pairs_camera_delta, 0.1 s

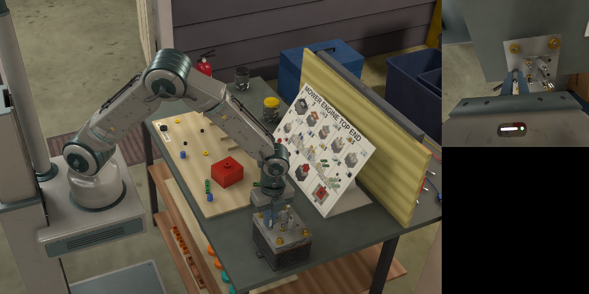R 138 208 1469, 0 78 62, 93 -23 29, 10. Base. Camera 1926, 0 -78 -62

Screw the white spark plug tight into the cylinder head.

position x=+0 y=+0 z=+0 rotation rx=+0.0 ry=+25.4 rz=+20.2 grip=-10
